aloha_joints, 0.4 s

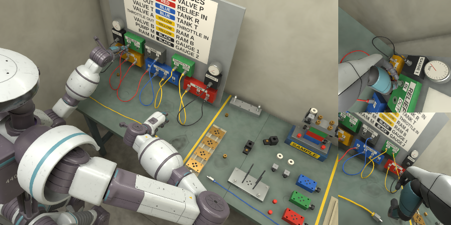R joints 66 65 -80 142 -3 -83 91, 542 -211 927, 35 -4 -94, 93 -12 35, 19, tips 24 31 133, 25 86 135, 9 55 93. L joints 42 12 -9 111 -5 -80 160, 829 247 1020, 97 -20 -13, -1 -56 83, 0, tips 22 -55 151, 34 -78 155, 8 -63 152. Torso joints 499. Base. Camera -68 -651 2067, 50 32 -80, 56 -83 2
[0.725, 0.202, -0.161, 1.931, -0.083, -1.402, 2.786, 0.00, 0.022, -0.055, 0.151, 0.034, -0.078, 0.155, 0.008, -0.063, 0.152, 1.154, 1.127, -1.397, 2.474, -0.052, -1.449, 1.581, 0.16, 0.024, 0.031, 0.133, 0.025, 0.086, 0.135, 0.009, 0.055, 0.093, 0.499, 0.000, 0.000, 0.000]

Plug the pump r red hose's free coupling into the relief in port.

[0.738, 0.202, -0.174, 1.910, -0.101, -1.399, 2.779, 0.00, 0.022, -0.056, 0.151, 0.033, -0.074, 0.154, 0.009, -0.064, 0.153, 1.156, 1.125, -1.396, 2.471, -0.049, -1.447, 1.580, 0.16, 0.024, 0.031, 0.133, 0.025, 0.086, 0.135, 0.009, 0.055, 0.092, 0.499, 0.000, 0.000, 0.000]
